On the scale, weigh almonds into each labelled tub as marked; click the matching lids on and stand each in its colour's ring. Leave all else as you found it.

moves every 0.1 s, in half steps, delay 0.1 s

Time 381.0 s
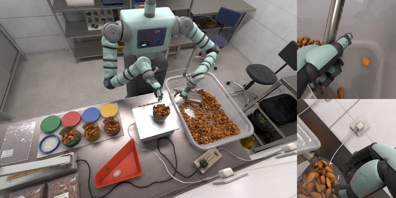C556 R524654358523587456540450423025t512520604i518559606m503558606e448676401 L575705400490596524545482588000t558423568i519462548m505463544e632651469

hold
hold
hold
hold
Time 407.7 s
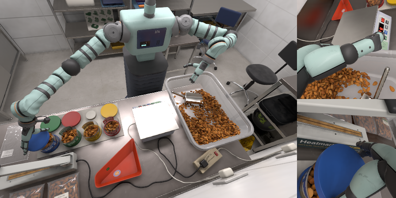C556 R373680306506599513454515413080t513486602i522619584m503611600e403636391 L576644392490596525544482588026t585469568i519432588m504429593e639616455

hold
R501500503
R503508504
R504516505
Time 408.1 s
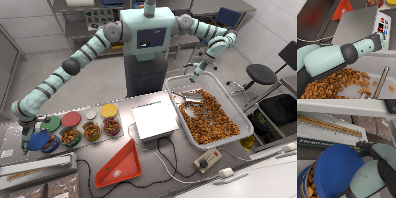C556 R373681306505599513454514412080t513486602i522619584m503611600e403637391 L576644392490596524544482588026t585469568i519432588m504429593e639616455

R503518506
R502512505
R503504506
R505500507
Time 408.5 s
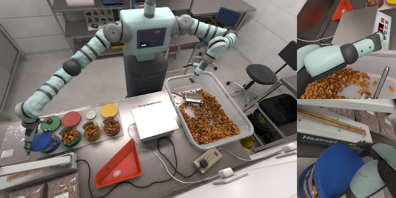C556 R374684307505599513454514412080t513486602i522619584m503611600e403638392 L576644392490596525544482588026t585469568i519432588m504429593e639616455

R504498509497500501500
R504498509495500502500
R504502509492500502500
R502504508490500506500
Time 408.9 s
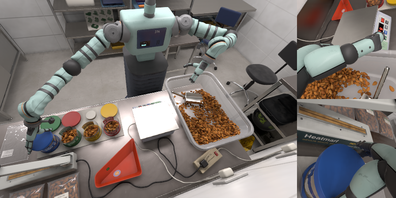C556 R374686308504599512454512412080t513486602i522619584m503611600e402641395 L576644392490596525544482588026t585469568i519432588m504429593e639616455

R502506505487500507500
R503506504488500505500
hold
Rt502504501
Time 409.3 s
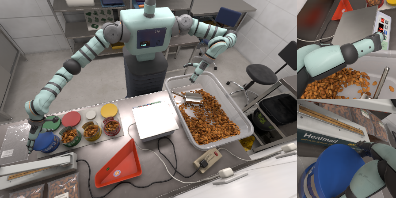C556 R374688308500600503454503411080t513486602i522619584m503611600e399644400 L576644392490596525544482588026t585469568i519432588m504429593e639616455

Rt504503501
Rt505503501
Rt504495498m500505497
Rt503490495m500506496
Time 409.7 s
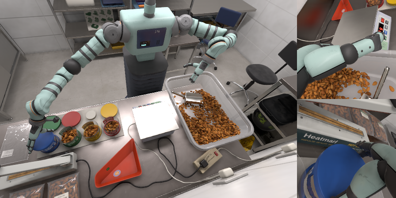C556 R374688308500600503454502411080t516486602i522619584m503610600e399644401 L576644392490596525544482588026t585469568i519432588m504429593e639616455

Rt501489495m501506496
Rt501492496m501505497
Rt501497499m500502499
Rt497500500
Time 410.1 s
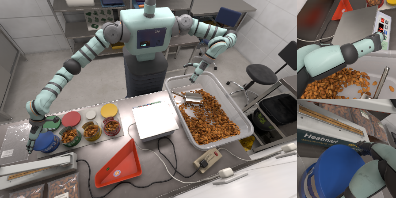C556 R374688308500600503454503411080t518477597i522619584m504617596e399645401 L576644392490596525544482588026t585469568i519432588m504429593e639616455

hold
Rt496500500
Rt497500500
hold
Rt499499499
hold
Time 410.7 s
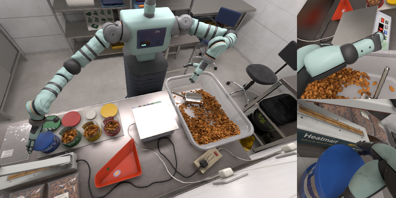C556 R374688308500600503454503411080t514478598i522619584m503618595e399644401 L576644392490596524544482588026t585469568i519432588m504429593e639616455

hold
R502464505
R497436514t501500500
R485450549497500501500t501499500
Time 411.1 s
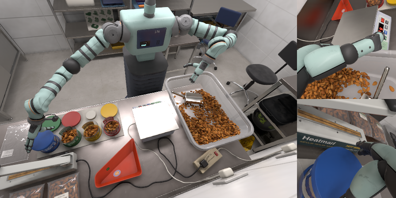C556 R374683309500600503454502411080t514477597i522619584m503618595e398644401 L576644392490596525544482588026t585469568i519432588m504429593e639616455

R475478584
R469490604498500499500
R468498607498500499500t499498499e457506606
R474518591498500499500
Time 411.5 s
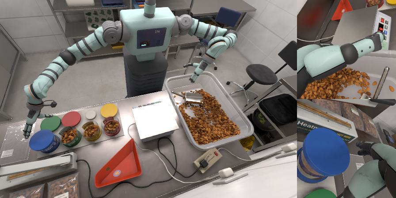C556 R370679323499600501453500411080t515478599i522619584m503618595e387642417 L576644392490596525544482588026t585469568i519432588m504429593e639616455

R483540566
R491566534
R498580512
R501552503
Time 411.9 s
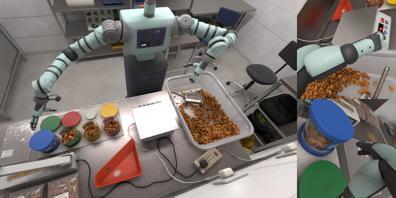C556 R365690338500600500454500411080t515479599i522619584m503618595e385647432 L576644392490596524544482588026t585469568i519432588m504429593e638616455

R501516503t499498499
hold
hold
R500518504498500499500
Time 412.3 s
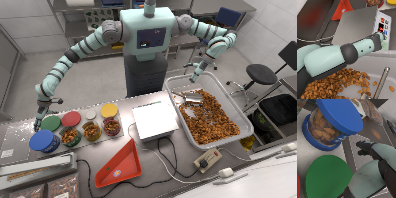C556 R365695338500600500454500411080t514479599i522619584m503618595e386651432 L576644392490596524544482588026t585469568i519432588m504429593e638616455

R500542504
R500546504
R499540502
R501522503
